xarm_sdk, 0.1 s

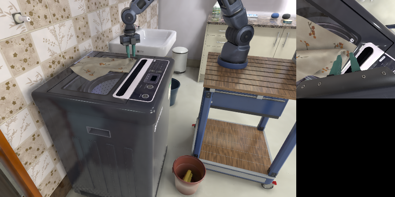R 764 269 967, 0 0 -100, -66 -75 0, 25. Camera 322 1285 1391, 26 -78 -56, -95 -31 -1
arm.set_servo_cartesian([764.1, 269.2, 967.3, 179.9, 0.1, -41.4])
arm.set_gripper_position(190)

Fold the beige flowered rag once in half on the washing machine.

arm.set_servo_cartesian([779.0, 304.4, 1000.1, 180.3, -0.2, -44.9])
